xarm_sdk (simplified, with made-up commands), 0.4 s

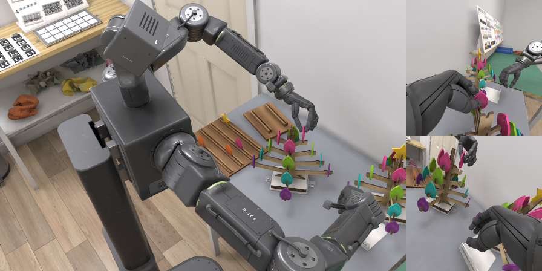R 448 -323 142, -10 27 -96, 78 62 10, 14, tips 10 28 104, 18 54 105, 4 54 105, -10 61 102, -23 63 92. L 496 -98 246, -36 -57 -74, -80 59 -7, 0, tips 11 -32 104, 19 -44 105, 3 -45 106, -11 -61 102, -23 -63 92. Base. Camera -123 -820 1139, 27 68 -69, 87 -48 -13
right.set_servo_cartesian([448.1, -322.6, 142.0, 174.2, -15.8, 130.1])
right.set_gripper_position(149)
right.move_thumb(10.4, 27.6, 103.9)
right.move_index(17.9, 54.3, 105.3)
right.move_middle(3.6, 54.4, 105.2)
right.move_ring(-10.5, 61.2, 102.4)
right.move_little(-23.2, 63.3, 92.1)
left.set_servo_cartesian([496.1, -97.6, 245.9, -174.6, -42.4, -129.9])
left.set_gripper_position(0)
left.move_thumb(11.0, -32.0, 104.1)
left.move_index(18.9, -44.0, 105.3)
left.move_middle(2.9, -45.3, 106.4)
left.move_ring(-10.5, -61.4, 102.4)
left.move_little(-23.1, -63.4, 92.0)
base.move(0.0, 0.0, 0.0)

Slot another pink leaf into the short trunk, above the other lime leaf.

right.set_servo_cartesian([447.9, -322.6, 142.1, 174.2, -15.8, 130.0])
right.set_gripper_position(148)
right.move_thumb(10.1, 27.2, 103.9)
right.move_middle(3.6, 54.8, 105.3)
right.move_little(-23.2, 63.4, 92.1)
left.set_servo_cartesian([496.6, -97.7, 230.8, -175.2, -41.6, -129.1])
left.set_gripper_position(5)
left.move_thumb(11.3, -40.2, 101.3)
left.move_index(18.1, -40.0, 103.6)
left.move_middle(3.3, -41.6, 104.9)
left.move_ring(-10.4, -61.9, 102.3)
left.move_little(-23.1, -63.5, 92.0)
base.move(0.1, -0.2, 0.0)
